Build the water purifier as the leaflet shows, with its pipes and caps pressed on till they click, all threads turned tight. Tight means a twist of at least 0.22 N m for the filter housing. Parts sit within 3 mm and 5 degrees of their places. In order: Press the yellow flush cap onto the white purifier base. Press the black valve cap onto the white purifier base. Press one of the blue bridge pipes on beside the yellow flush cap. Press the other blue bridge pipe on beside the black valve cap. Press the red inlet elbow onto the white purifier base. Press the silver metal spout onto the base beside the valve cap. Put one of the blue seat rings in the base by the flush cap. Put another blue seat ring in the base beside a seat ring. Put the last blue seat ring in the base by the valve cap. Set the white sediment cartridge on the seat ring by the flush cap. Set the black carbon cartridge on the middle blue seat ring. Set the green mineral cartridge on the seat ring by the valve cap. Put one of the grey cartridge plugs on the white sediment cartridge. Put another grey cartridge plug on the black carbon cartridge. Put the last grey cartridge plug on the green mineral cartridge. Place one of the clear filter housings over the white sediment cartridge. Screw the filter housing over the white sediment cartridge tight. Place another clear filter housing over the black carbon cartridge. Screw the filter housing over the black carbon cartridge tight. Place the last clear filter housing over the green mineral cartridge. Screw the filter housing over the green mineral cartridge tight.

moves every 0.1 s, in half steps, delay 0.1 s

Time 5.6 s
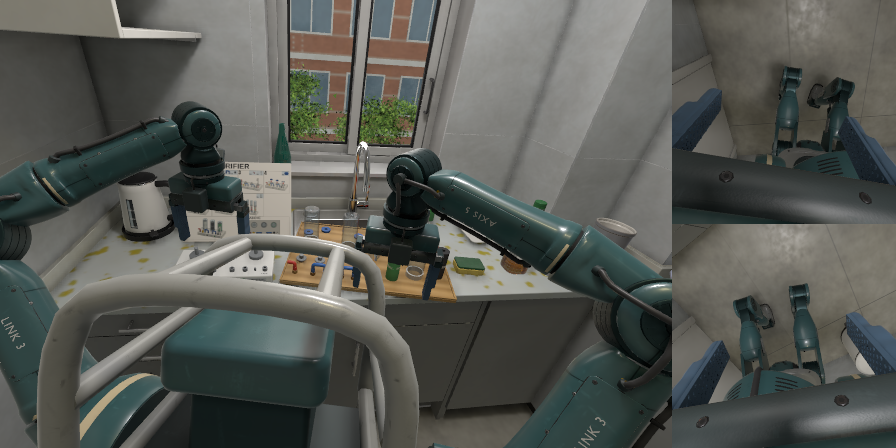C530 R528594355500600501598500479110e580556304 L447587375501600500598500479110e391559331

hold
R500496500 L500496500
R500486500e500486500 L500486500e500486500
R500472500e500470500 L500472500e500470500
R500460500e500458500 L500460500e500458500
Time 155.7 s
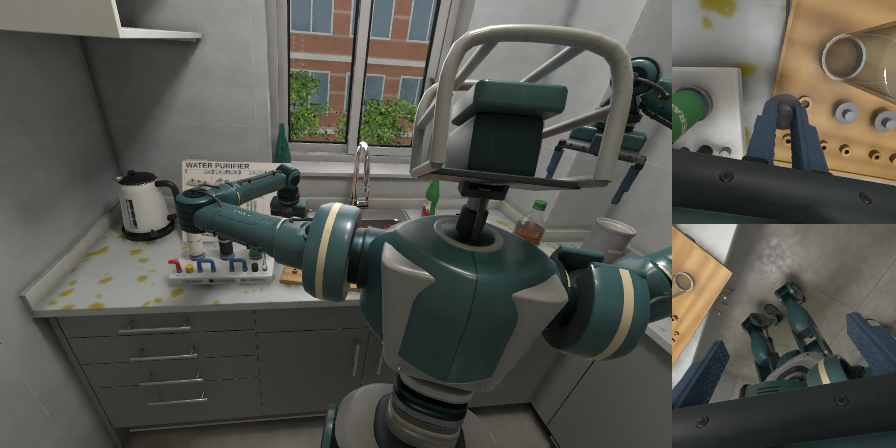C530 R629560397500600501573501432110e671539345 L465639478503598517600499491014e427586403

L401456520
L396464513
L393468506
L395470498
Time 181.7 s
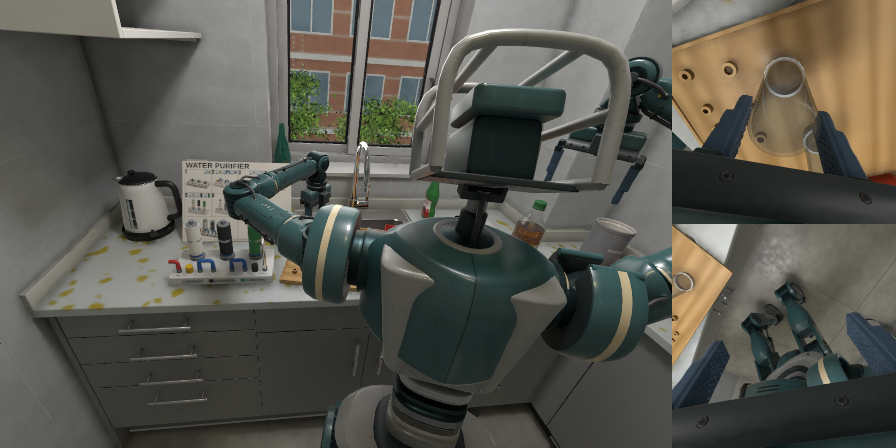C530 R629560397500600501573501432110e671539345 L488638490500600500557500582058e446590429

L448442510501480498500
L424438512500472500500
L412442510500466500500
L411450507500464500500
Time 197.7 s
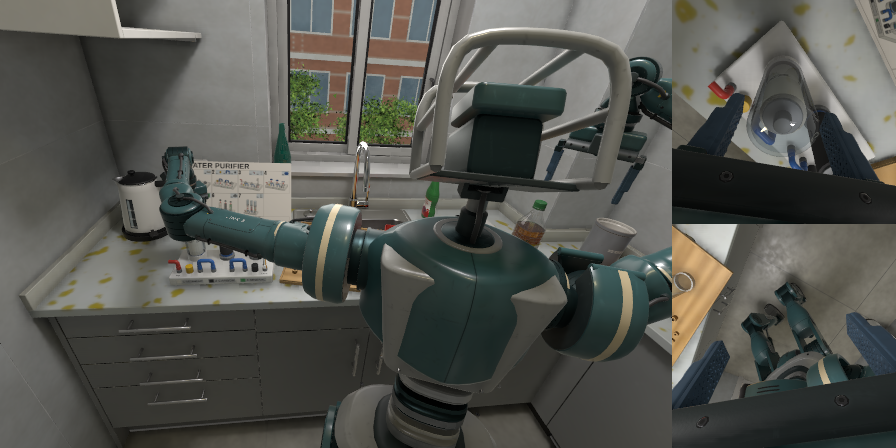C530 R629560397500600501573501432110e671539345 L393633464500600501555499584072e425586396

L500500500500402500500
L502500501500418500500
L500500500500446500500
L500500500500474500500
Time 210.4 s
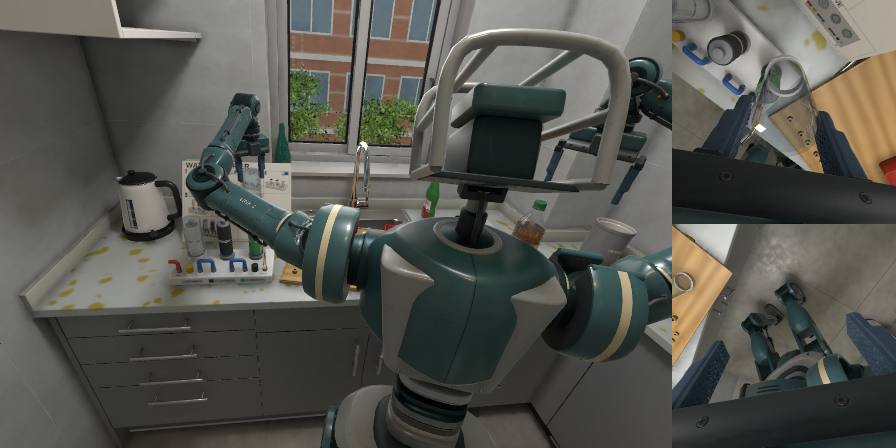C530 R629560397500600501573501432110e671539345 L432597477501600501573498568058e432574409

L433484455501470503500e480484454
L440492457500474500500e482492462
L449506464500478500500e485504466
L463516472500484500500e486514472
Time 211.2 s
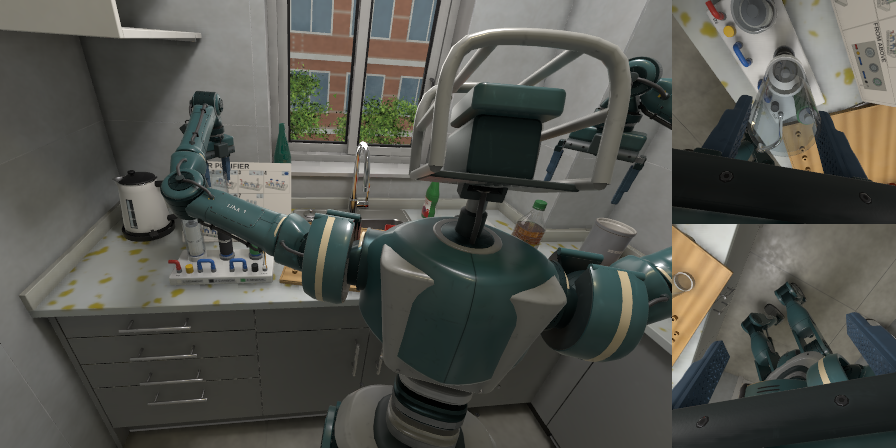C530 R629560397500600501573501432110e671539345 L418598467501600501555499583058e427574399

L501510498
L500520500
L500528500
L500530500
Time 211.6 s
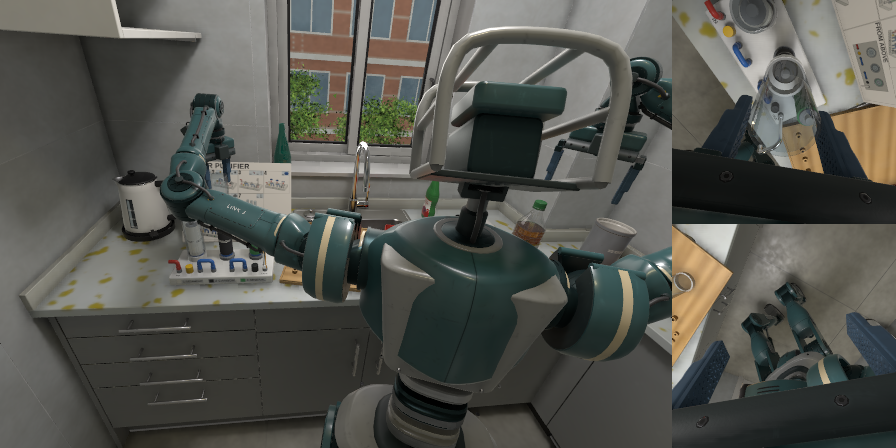C530 R629560397500600501573501432110e671539345 L418601467501600501556499583058e426576398

L502544501
L502558501
L500572500
L499578502
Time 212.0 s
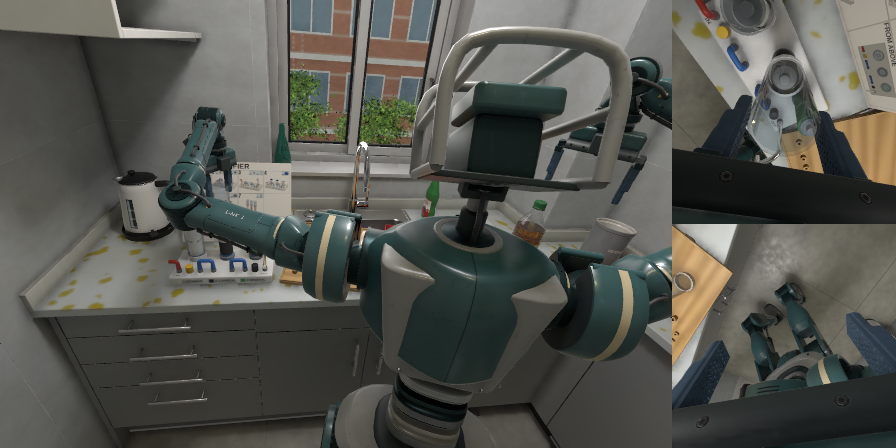C530 R629560397500600501573501432110e671539345 L418613467501600501555499583058e425583396

L500582500
L500578500
Re500502500 L500560500e497510489
L500542500
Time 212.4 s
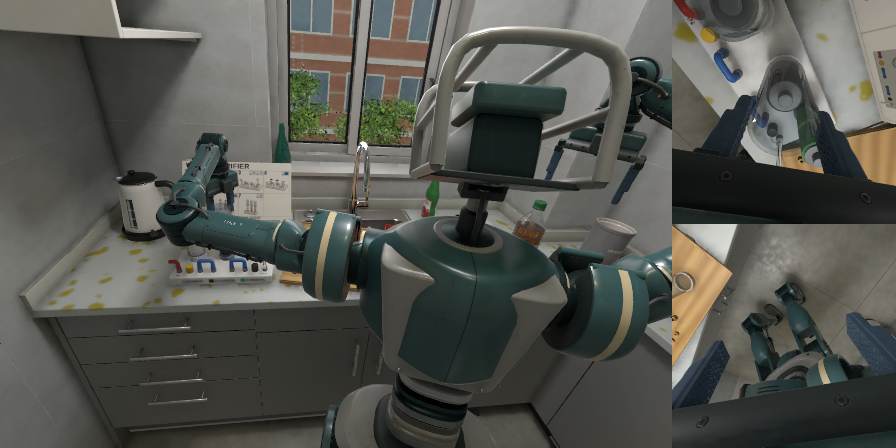C530 R629560397500600501573501432110e671539345 L418629467501600501555499583058e424589393

L500532500
L500524500
L500512500
hold
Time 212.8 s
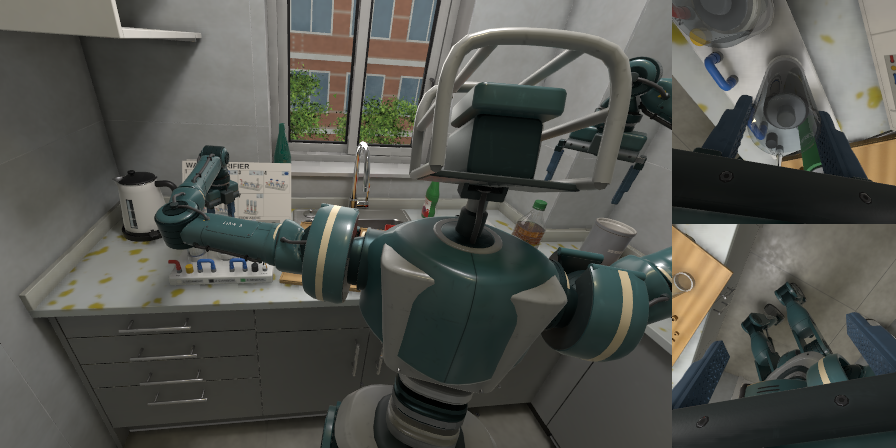C530 R629560397500600501573501432110e671539345 L418633467500600501555499583058e424589393

hold
L498504499500514500500
L498502499500536500500
L498502499500568500500
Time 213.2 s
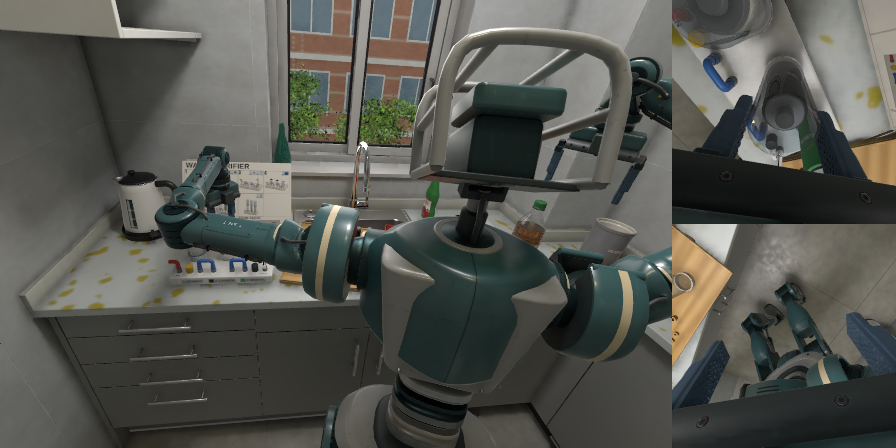C530 R629560397500600501573501432110e671539345 L418633467500600501564499577058e424589393

L498502499498596499500
L500502500497610501500
L500502500499612502500
L500500500499614502500
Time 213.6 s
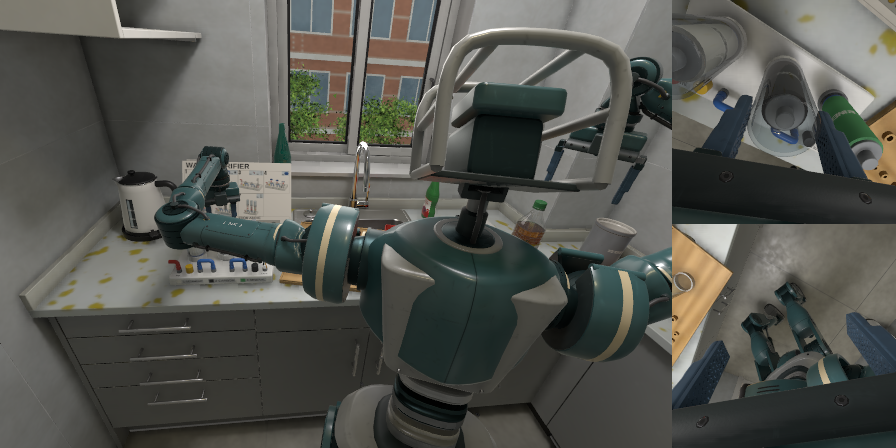C530 R629560397500600501573501432110e671539345 L417633467501600501597499522058e424588392

L500500500499614502500
L500500500498612503500
L500500500498614503500
L501500498498614503500
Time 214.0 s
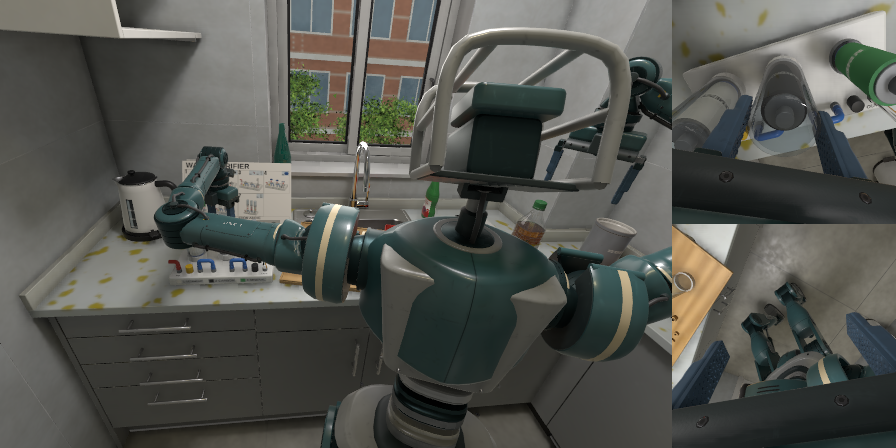C530 R629560397500600501573501432110e671539345 L417633467502600501583499444058e424588393

L503500499500616504500
L503500499500614504500
L503500499500614504500
L503498499501616503500
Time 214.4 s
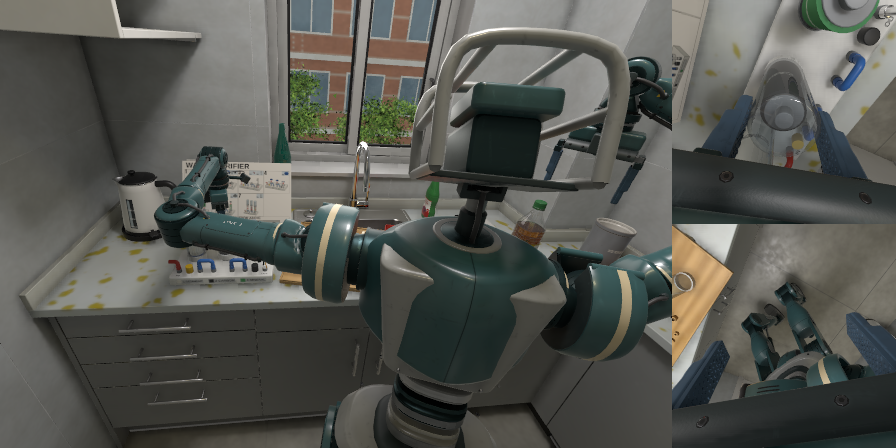C530 R629560397500600501573501432110e671539345 L417633467502600500514500401058e424587393

L504498498501614503500e499506497
L504498498501614503500
L504498498501612503500
L502498497501596503500
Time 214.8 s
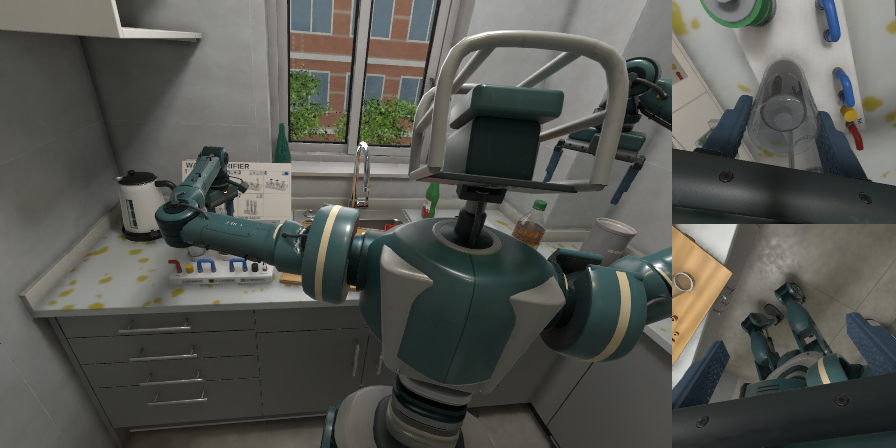C530 R629560397500600501573501432110e671540345 L417633467501600501430501429058e424588393

L502498497502574501500
L502498497500542500500
L502498497500516500500
hold
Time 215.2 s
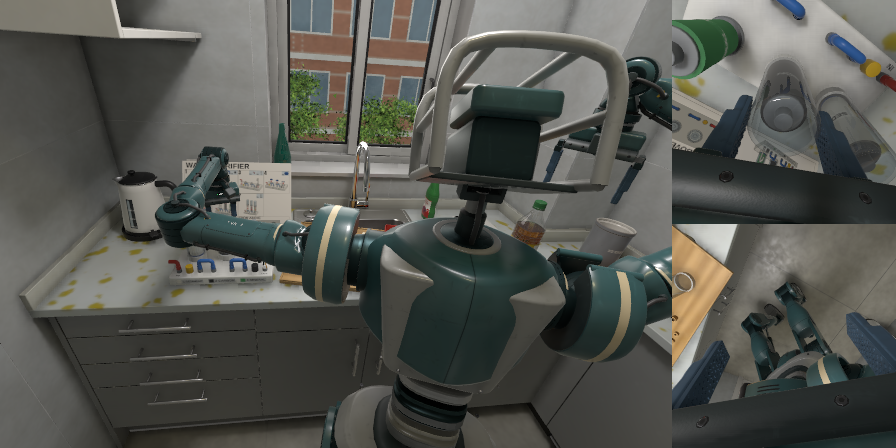C530 R629560397500600501573501432110e671540345 L417633467501600501409501458058e424588393

hold
L502498497501500503514
hold
hold
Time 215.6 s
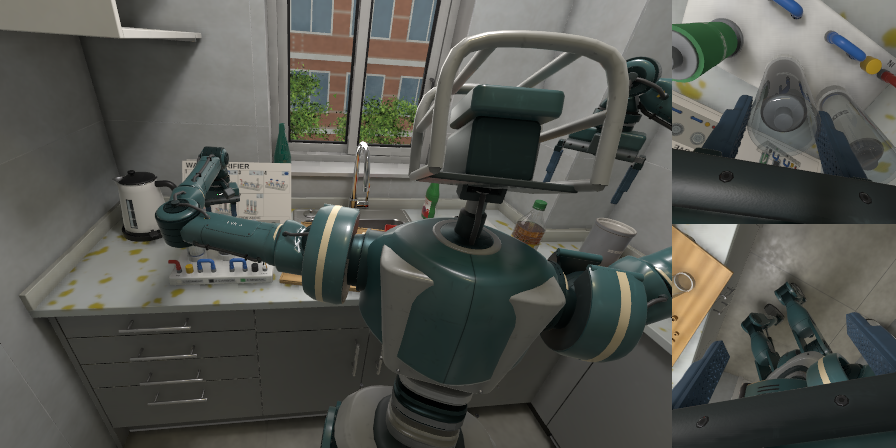C530 R629560397500600501573501432110e671540345 L417633467500600501409501458067e424588393

L501498498500498500500
L500500500500494500500
L500500500500472500500
L500500500500446500500
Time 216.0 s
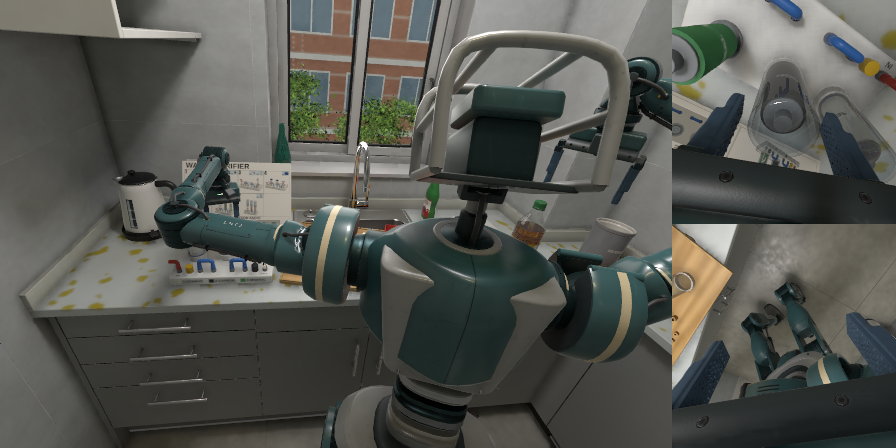C530 R629560397500600501573501432110e671540345 L417633466500600501413500451072e424588393

L500500500501420498500
L500500500501400498500
L498500499500390500500
L500500500500388500500
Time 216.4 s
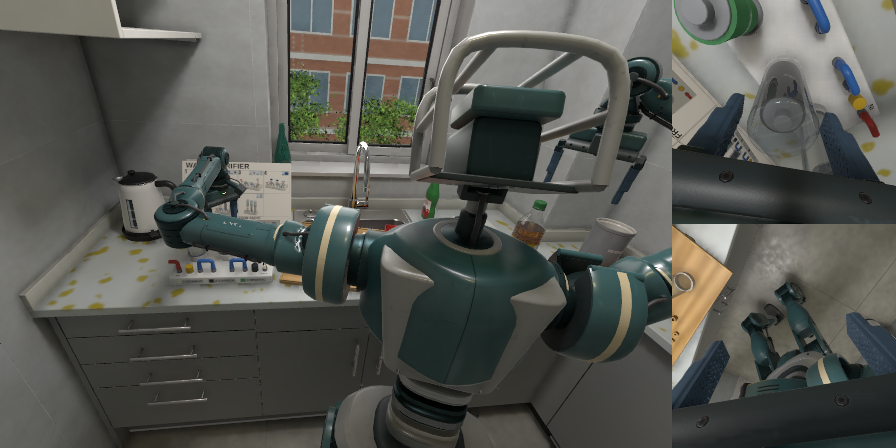C530 R629560397500600501573501432110e671540345 L417633466500600501463501407072e424588393

L500500500500390500500
L500500500501392498500
L500500500503390499500
L500500500500390500500
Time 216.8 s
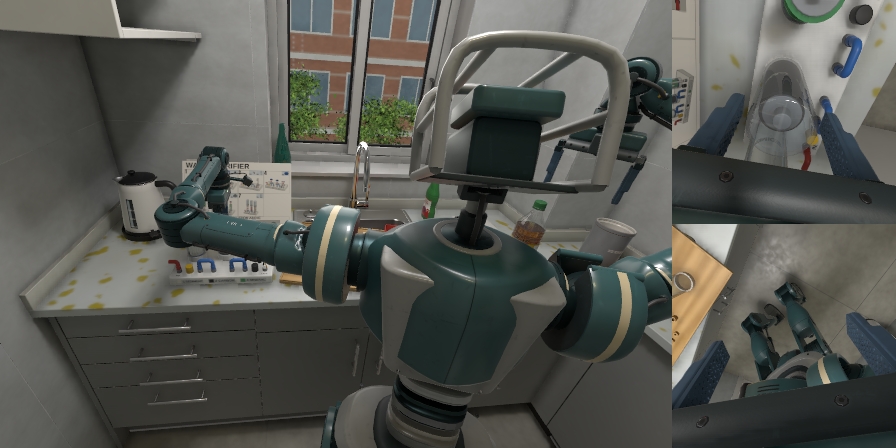C530 R629560397500600501573501432110e671540345 L417633466501600501532501405072e424588392

L500500500500390500500
L499500502500390500500
L500500500500390500500
L500500500501388498500
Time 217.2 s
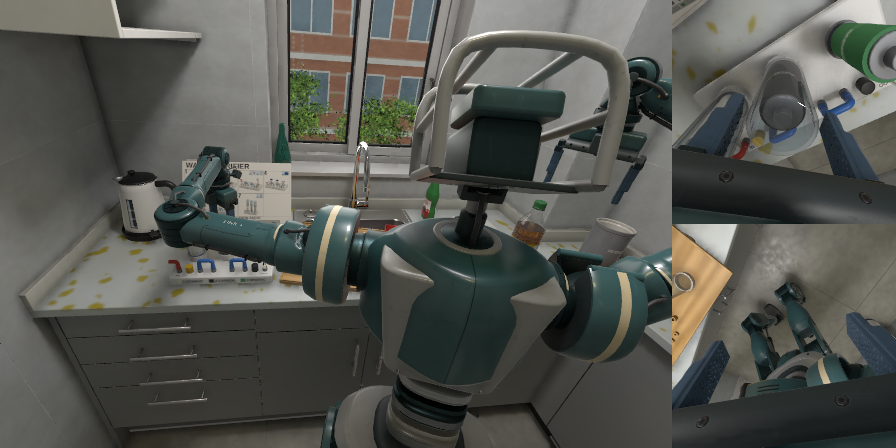C530 R629560397500600501573501432110e671540345 L417633466500600500594500467072e424587393

L500500500503390499500
L500500500500390500500
L500500500500390500500
L500500500501390498500
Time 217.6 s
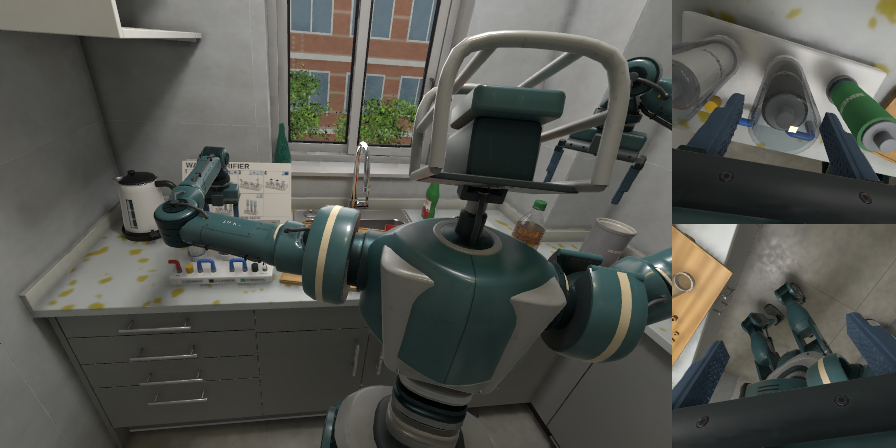C530 R629560397500600501573501432110e671540345 L417633467500600500589500545072e424587393

L500500500503390499500
L500500500502390501500
L500500500500390500500
L500500500501392498500e500504500
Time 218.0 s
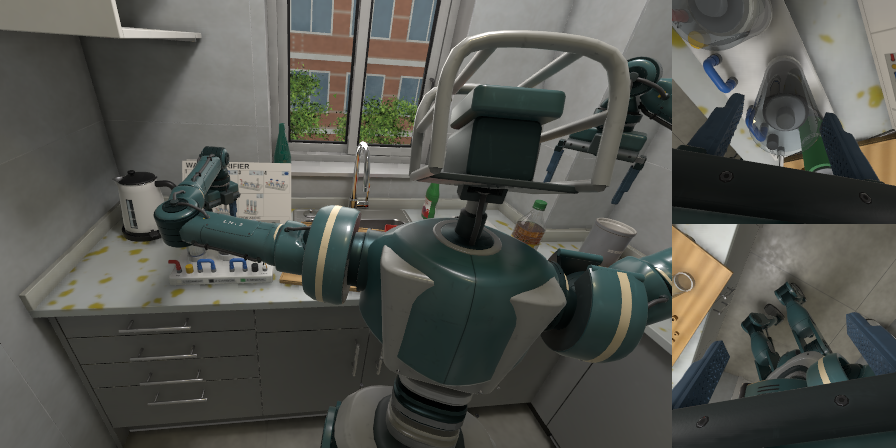C530 R629560397500600501573501432110e671540345 L417633466500600501539499592072e424587393

L500500500501406498500
L500500500500428500500
L500500500500460500500
hold
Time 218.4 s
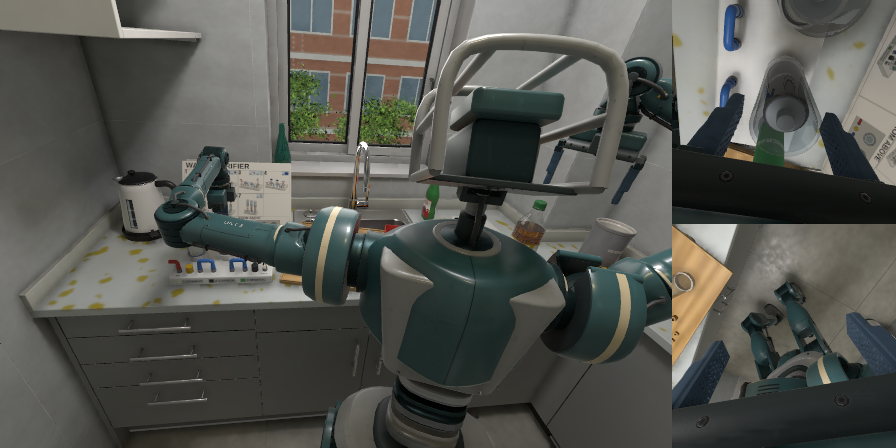C530 R629560397500600501573501432110e671540345 L417633467500600501479499598072e424588393

L500500500500498500500
L500500500500500500475
hold
hold
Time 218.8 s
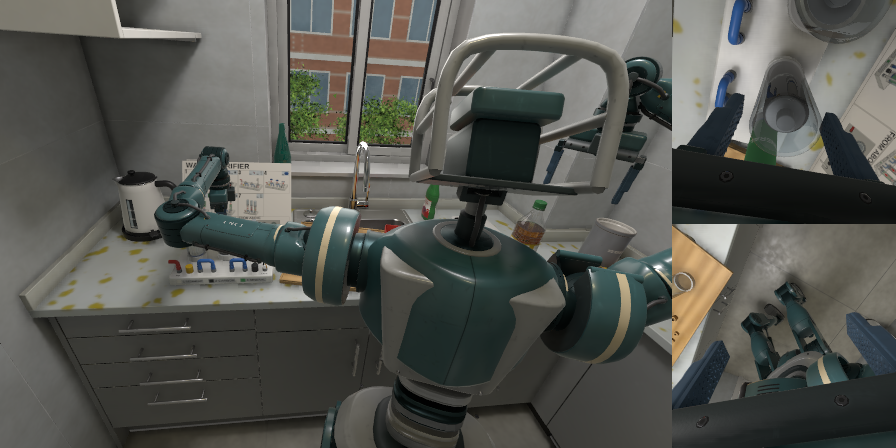C530 R629560397500600501573501432110e671540345 L417633466500600501476499597065e424588393

hold
hold
hold
L501500498500502500500
L501502498500516500500
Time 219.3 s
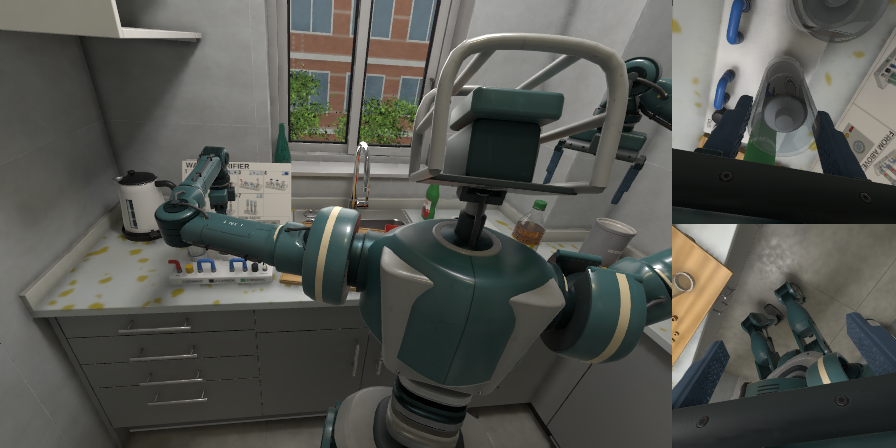C530 R629560397500600501573501432110e671540345 L417633467500600501476499597057e424588393

L501504498500534500500
L501504498500568500500
L501504498500596500500
L501504498499610502500
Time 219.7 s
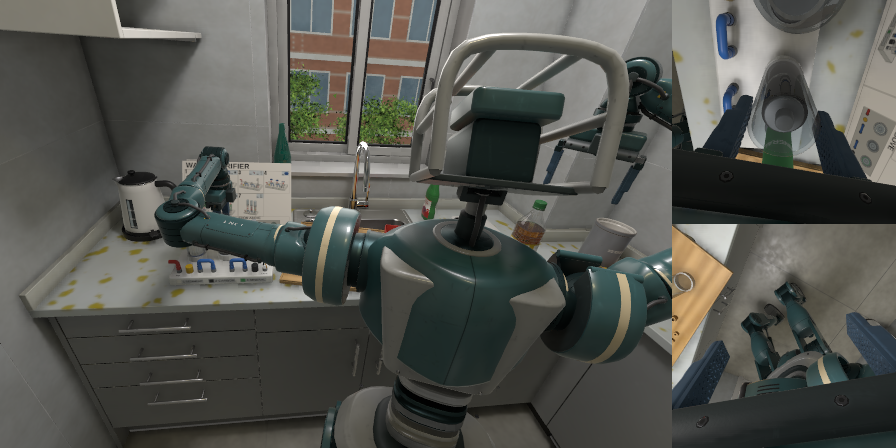C530 R629560397500600501573501432110e671540345 L417633467500600501530499595057e424587393

L501504498499614502500
L501504498499616502500
L501504498499616502500
L501504498499614502500
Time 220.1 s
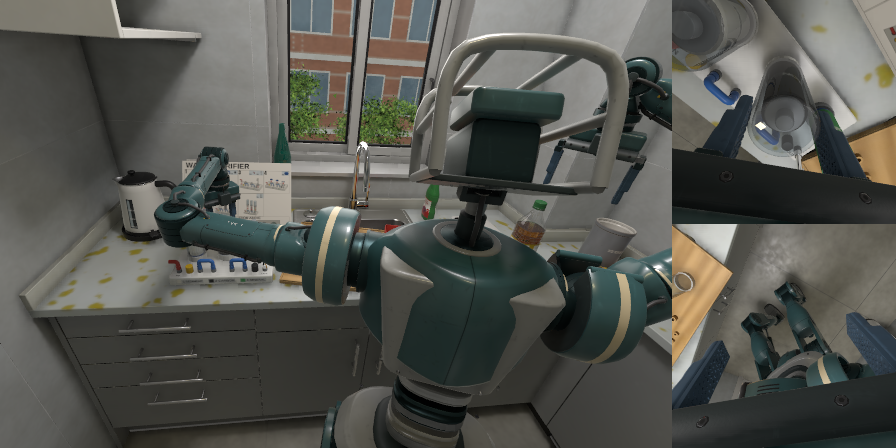C530 R629560397500600501573501432110e671540345 L417633467501600501586499551057e424587393

L501504498499616502500
L501504498498614503500
L501502498500614504500
L501502498500616504500
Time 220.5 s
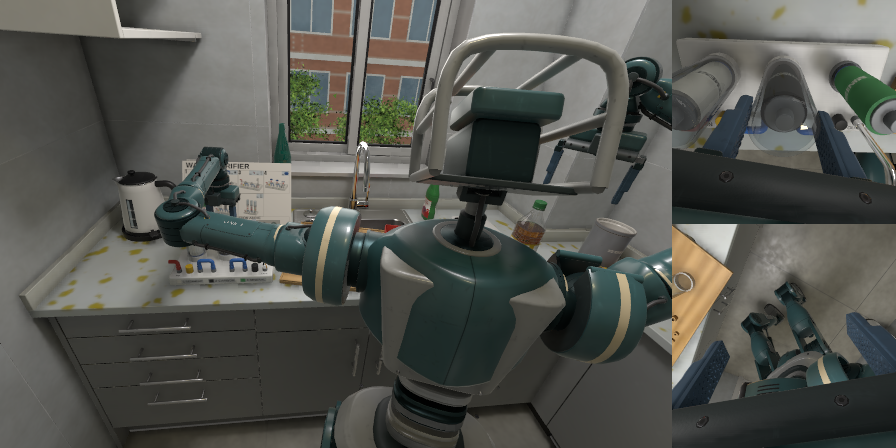C530 R629560397500600501573501432110e671540345 L417633467501600501596499472057e424587393

L501502498500616504500
L501502498500614504500e499500497
L501502498501614503500
L501502498501616503500e498500495
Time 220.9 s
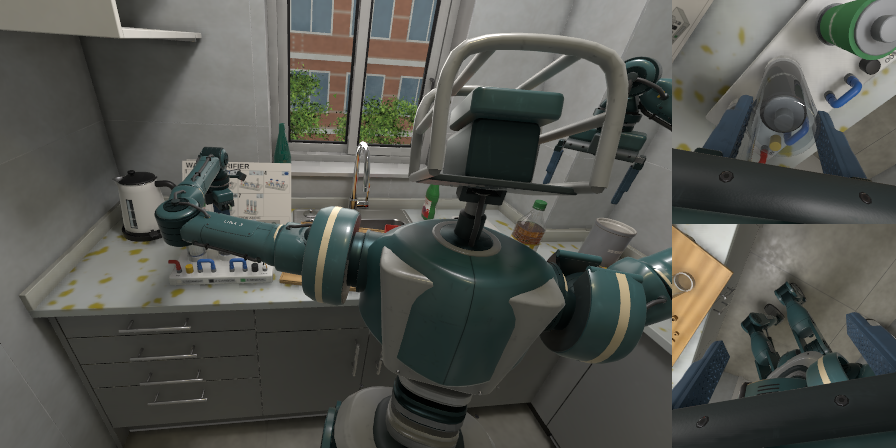C530 R629560397500600501573501432110e671540345 L417633467501600500544500410057e424587393

L501502498501614503500e498500495
L501502498502614504500e498500495
L501500498502616504500e497500494
L501500498501616503500e498500495
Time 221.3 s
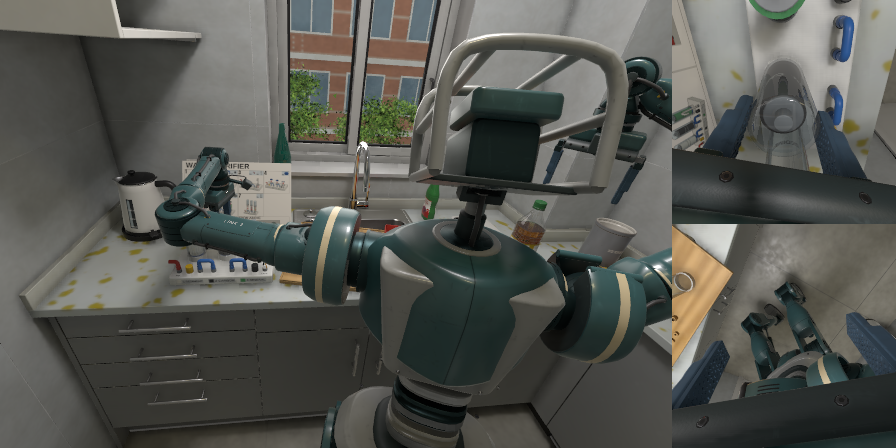C530 R629560397500600501573501432110e671540345 L417633467500600500455500411057e424587393

L501500498502612501500e498500495
L501500498502598501500e498500495
L501500498502576501500e498500495
L501500498502544501500e498500495
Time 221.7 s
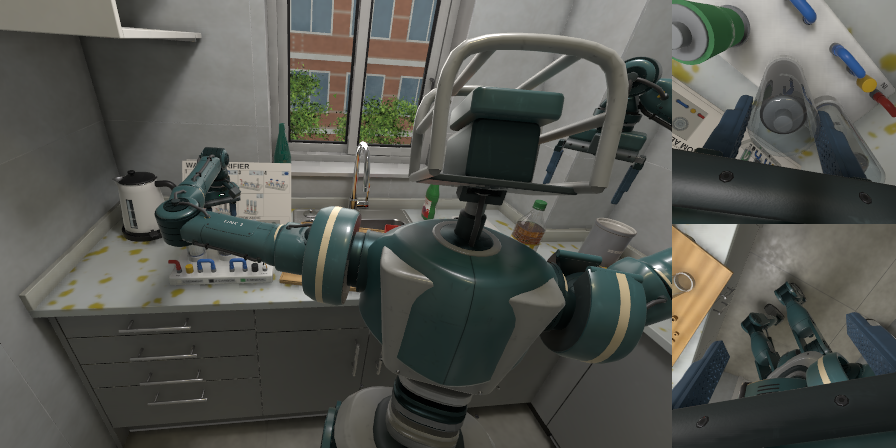C530 R629560397500600501573501432110e671540345 L417633467500600501413501450057e424587393

hold
hold
hold
L501500498502502501515
hold
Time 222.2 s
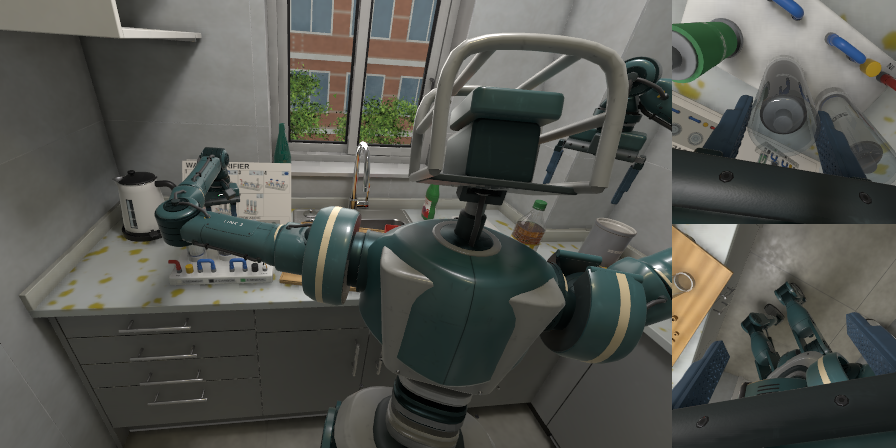C530 R629560397500600501573501432110e671540345 L417633467500600501410500457057e424587393

hold
hold
L500500500
hold
L500500500500484500500
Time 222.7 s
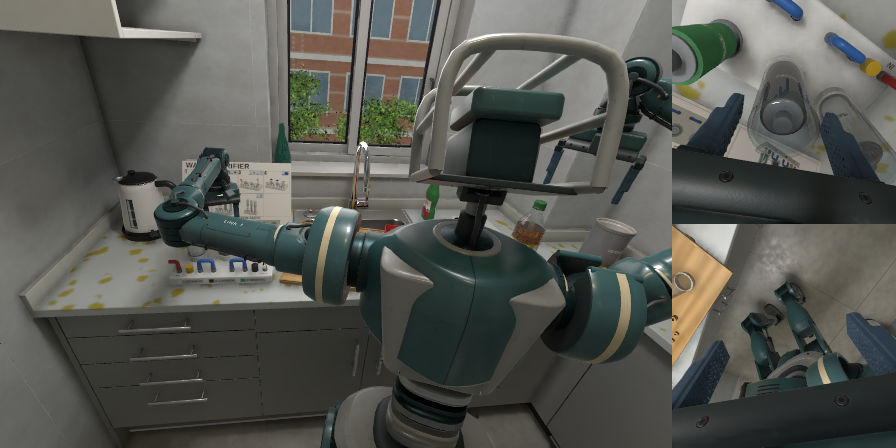C530 R629560397500600501573501432110e671540345 L417633467500600501410500457072e424587392

L500500500500460500500
L500500500500432500500
L500500500500408500500
L500500500501394498500
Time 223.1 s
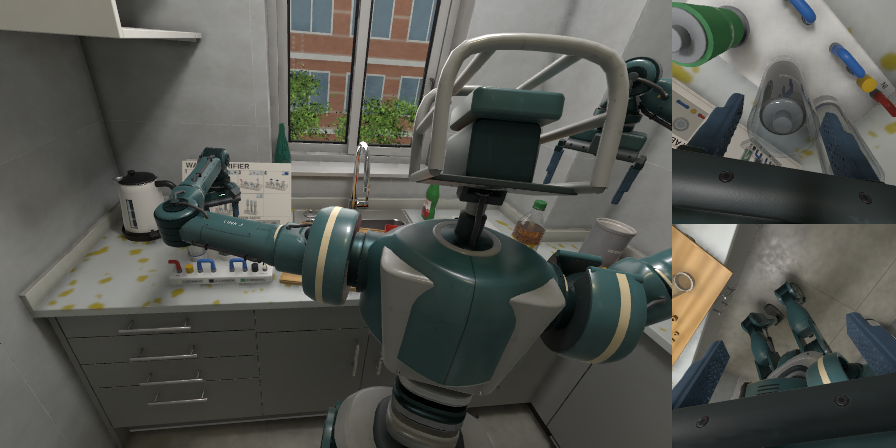C530 R629560397500600501573501432110e671540345 L417633467500600501438500422072e424587392

L500500500501390498500
L500500500500390500500
L500500500500390500500
L500500500500390500500
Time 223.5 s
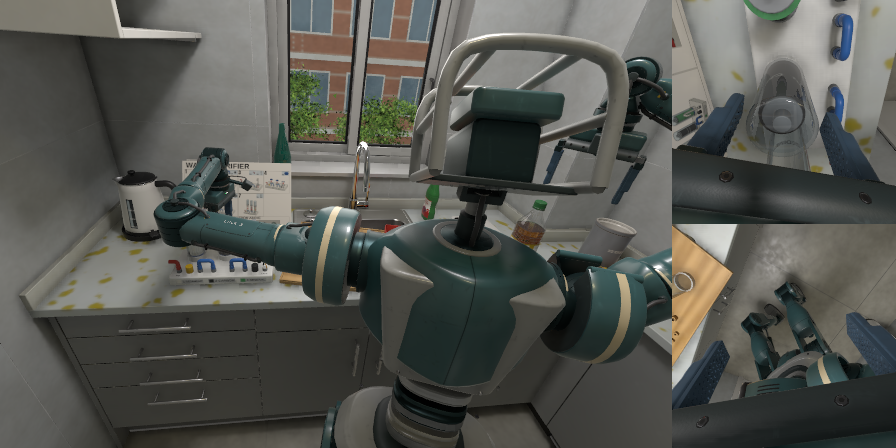C530 R629560397500600501573501432110e671540345 L417633467500600501503501400072e424587393

L500500500501390498500
L500500500501390498500
L500500500500390500500
L500500500500390500500
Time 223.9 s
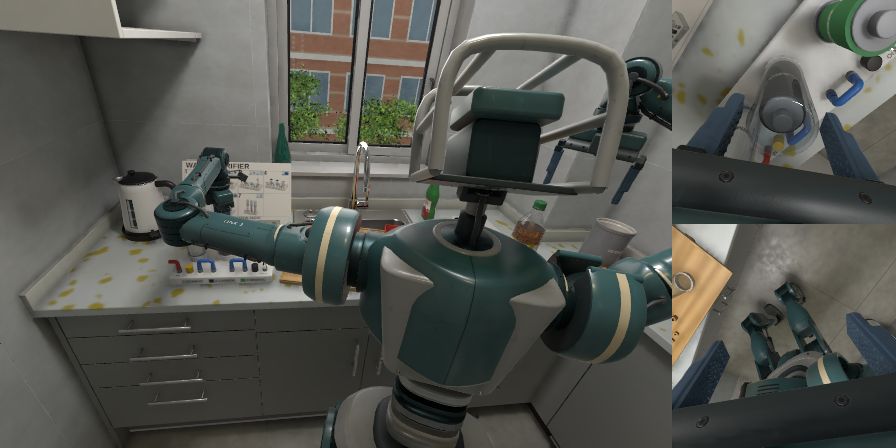C530 R629560397500600501573501432110e671540345 L417633467500600501574500433072e424587393

L500500500502390501500
L500500500502390501500
L500500500501390498500
L500500500501390498500
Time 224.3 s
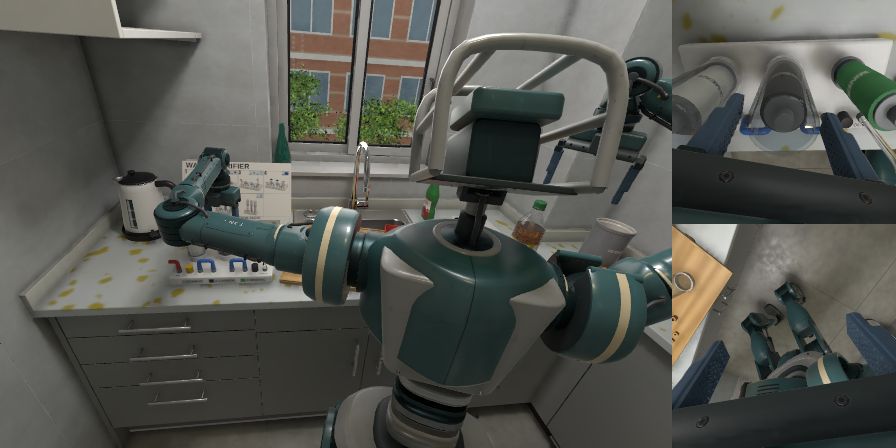C530 R629560397500600501573501432110e671540345 L417633467499600501600501507072e424587392

L500500500501392498500
L500500500500390500500
L500500500500390500500
L500500500500390500500
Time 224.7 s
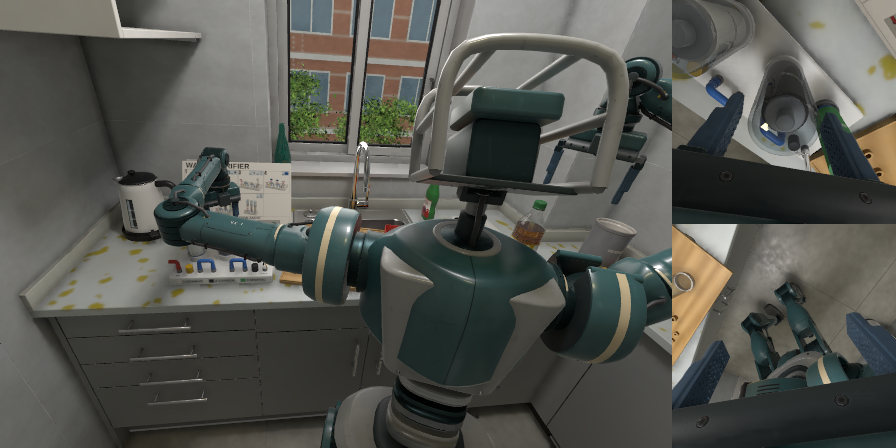C530 R629560397500600501573501432110e671540345 L417633467500600501557500582072e424587393

L500500500503390499500
L500500500503400499500
L500500500500416500500
L500500500500444500500
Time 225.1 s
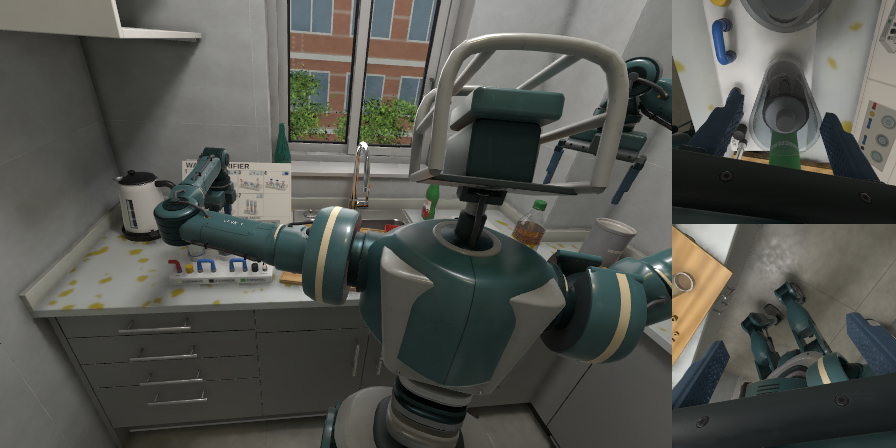C530 R629560397500600501573501432110e671540345 L417633467500600501496499600072e424586392

L500500500500474500500
hold
hold
L500500500500500500475
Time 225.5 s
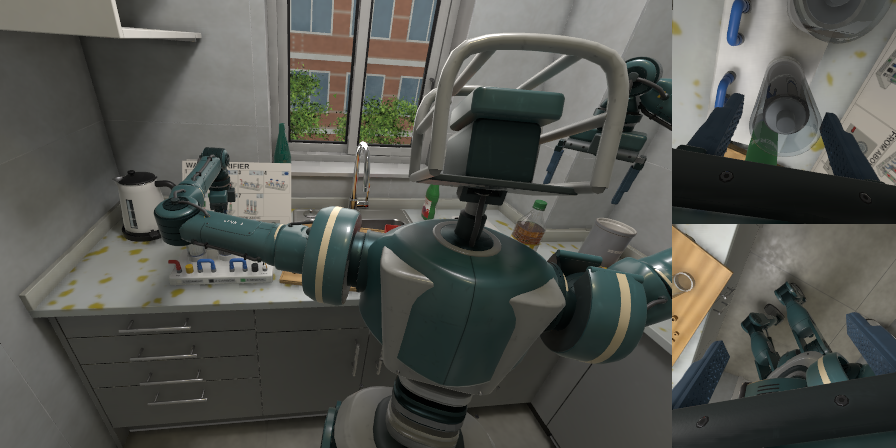C530 R629560397500600501573501432110e671540345 L417633467500600501477499597072e424586392

hold
hold
hold
hold
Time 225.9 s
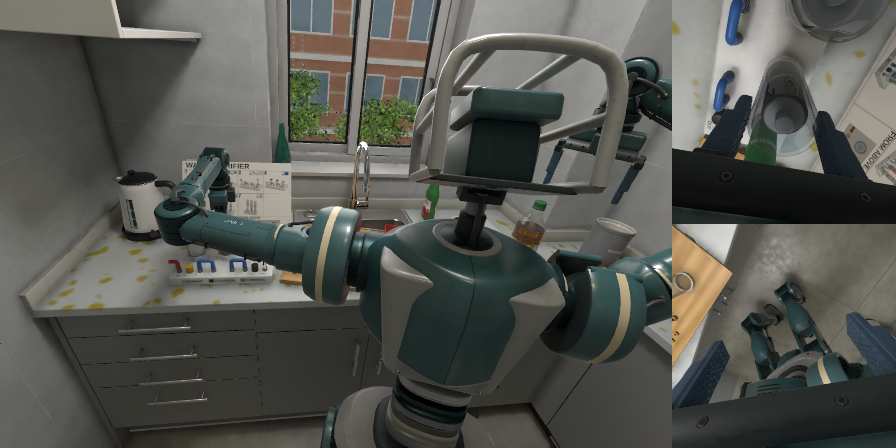C530 R629560397500600501573501432110e671540345 L417633467499600501477499597058e424586393

hold
L501502498500508500500
L501504498500522500500
L501504498500550500500
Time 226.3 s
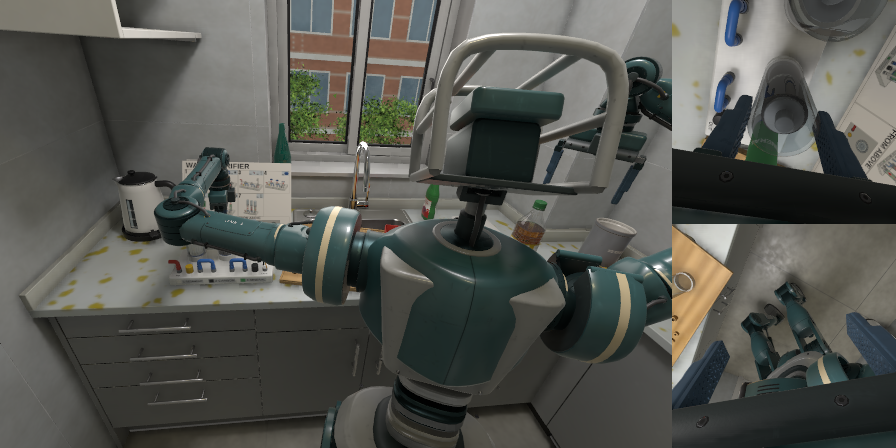C530 R629560397500600501573501432110e671540345 L417633467500600501484499599058e424586393

L501506498500584500500
L501504498500606500500
L501504498499614502500
L501504498499616502500
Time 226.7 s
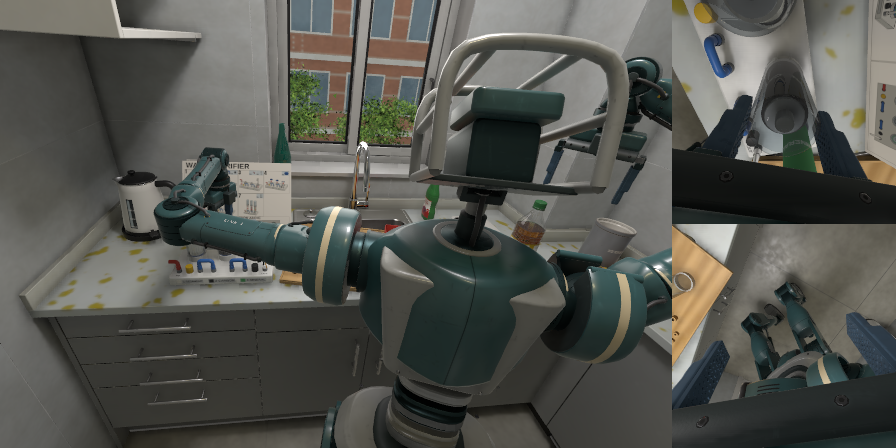C530 R629560397500600501573501432110e671540345 L417633467500600501551499586058e424586392

L501504498499614502500e500506500
L501504498499614502500
L501504498499616502500
L501504498498616503500
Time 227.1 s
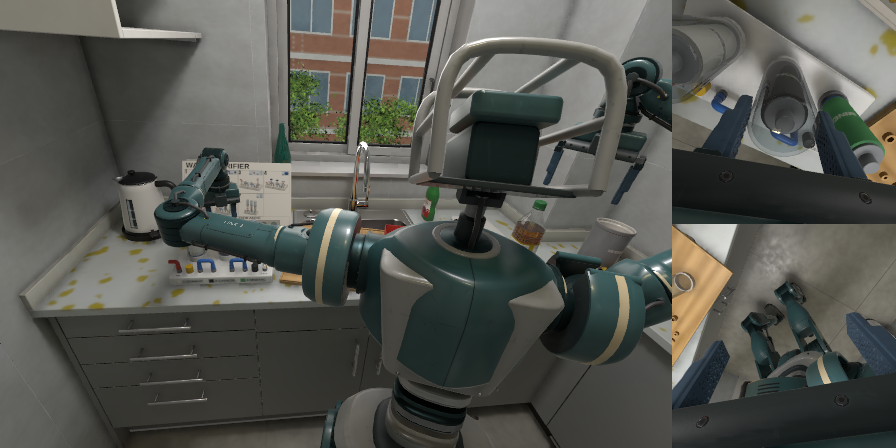C530 R629560397500600501573501432110e670541346 L417633467501600501599499512058e424587392

L501504498498616503500
L501502498498614503500
L501502498500616504500
L501502498500616504500
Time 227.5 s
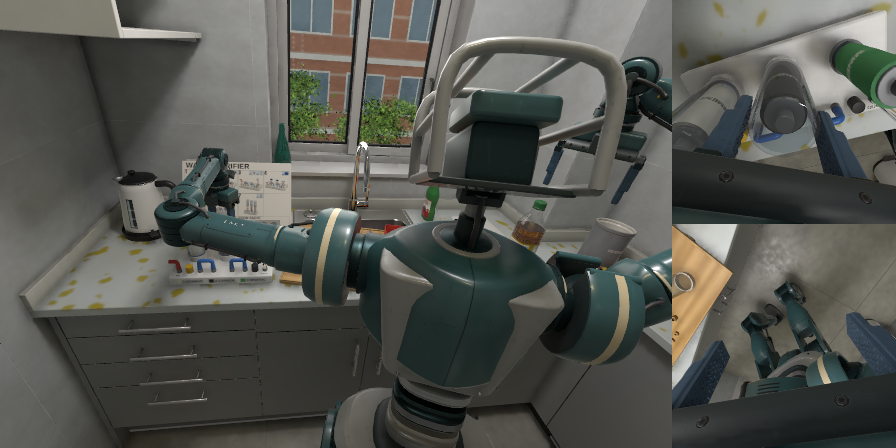C530 R629560397500600501573501432110e670540346 L417633467501600501576500435058e424587393

L501502498500616504500
L501502498500614504500
L501502498501614503500
L501502498501616503500
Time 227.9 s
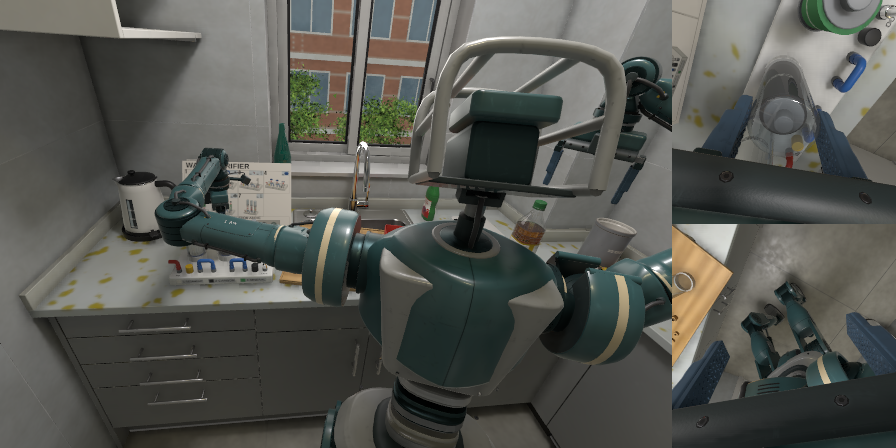C530 R629560397500600501573501432110e670540346 L417633467501600500504500400058e424587393

L501502498501616503500
L501500498501616503500
L501500498502614501500
L501500498502604501500
